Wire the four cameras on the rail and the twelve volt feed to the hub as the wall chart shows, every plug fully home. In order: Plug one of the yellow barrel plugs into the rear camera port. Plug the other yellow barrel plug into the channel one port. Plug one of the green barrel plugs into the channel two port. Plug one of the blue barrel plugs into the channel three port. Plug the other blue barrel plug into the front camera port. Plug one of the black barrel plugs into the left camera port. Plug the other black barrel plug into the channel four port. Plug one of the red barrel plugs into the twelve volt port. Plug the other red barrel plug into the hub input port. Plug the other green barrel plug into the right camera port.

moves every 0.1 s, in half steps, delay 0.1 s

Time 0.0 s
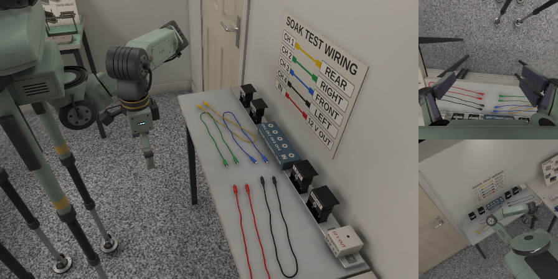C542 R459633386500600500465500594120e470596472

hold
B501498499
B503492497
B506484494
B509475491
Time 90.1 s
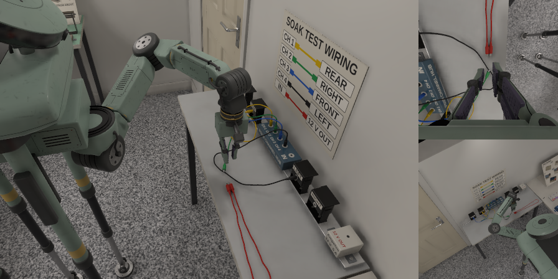C542 R516661409500600499402500480016e453606474

R487582501500504500500e497526514
R492578500
R496570501
R500550500
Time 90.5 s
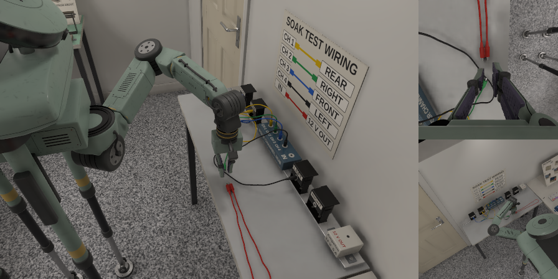C542 R513677409500600499402500482016e453612476

R500532500
R500522500
R500520498
R504518491
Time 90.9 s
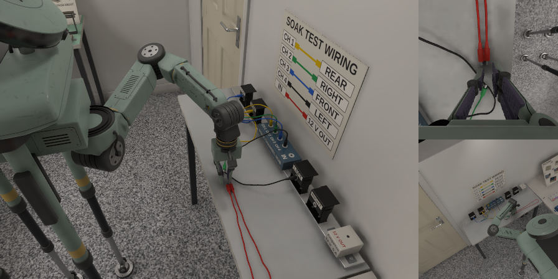C542 R513684409500600499402500482016e454616477

R507514481
R509506471
R509502465
R507500463
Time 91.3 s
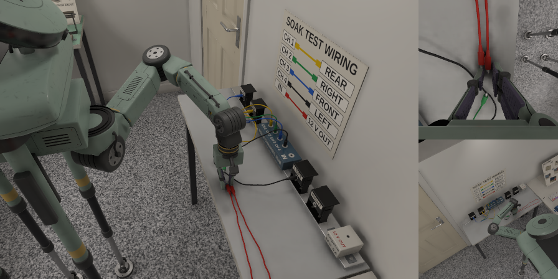C542 R515686404500600499402500482016e458617476

R505500462
R505500470e525490484
R503500480
R502498490
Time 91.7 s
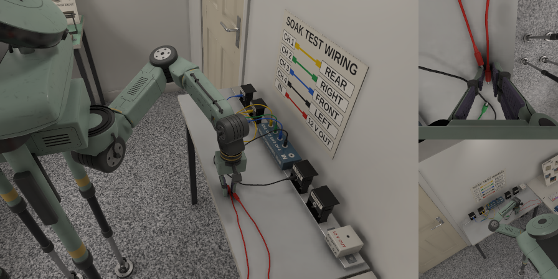C542 R516686398500600500402500482016e465616472

hold
R500500498
R500500500500500500483
hold
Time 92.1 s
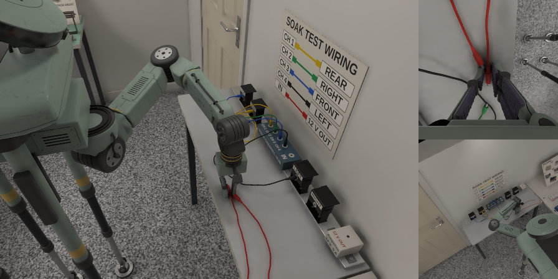C542 R516686397500600499402500482016e466615472

hold
hold
hold
hold
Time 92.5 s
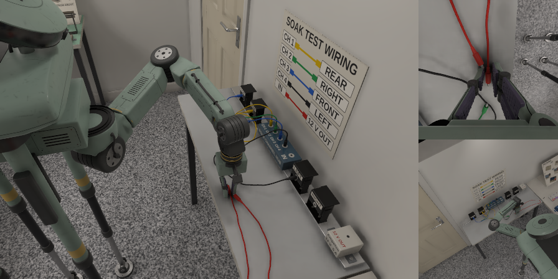C542 R516686397500600499402500482016e466615472

hold
hold
hold
hold
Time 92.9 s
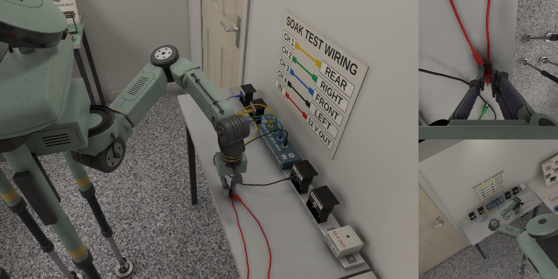C542 R516686397500600499402500482010e466615472

hold
hold
R500500500500500500510
R500500500500500500507
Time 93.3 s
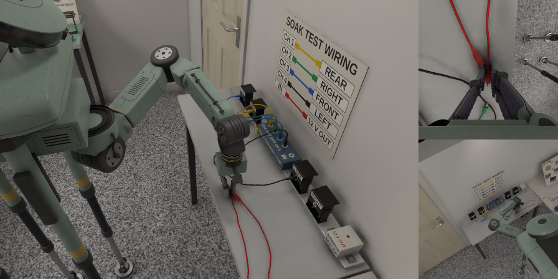C542 R516686397500600499402500482010e466615472

hold
hold
R500500498
R500500494
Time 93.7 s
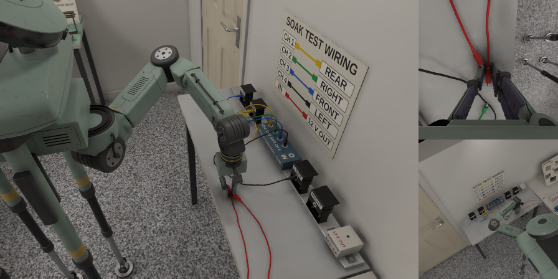C542 R516686397500600499402500482017e466615472

R500500494500500500482
hold
hold
hold
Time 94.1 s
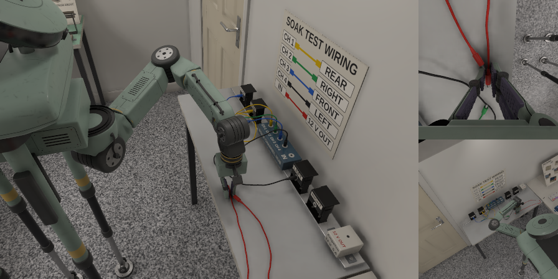C542 R516686396500600499402500482011e467615471

hold
hold
hold
hold
